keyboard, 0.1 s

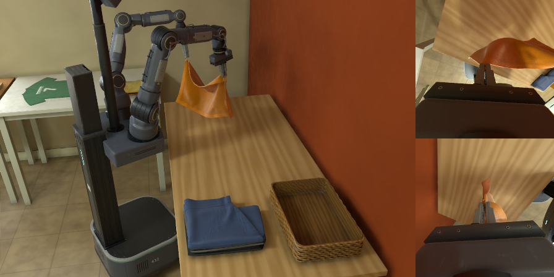R 64 740 1913, 14 98 10, -82 17 -55, 4. L -142 739 2224, 15 97 -21, 53 -26 -80, 2. Base. Camera 1111, -1 50 86, 100 3 0

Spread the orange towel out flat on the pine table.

R> s1 x4 L> s1 x1 B -4 -7 -3.1
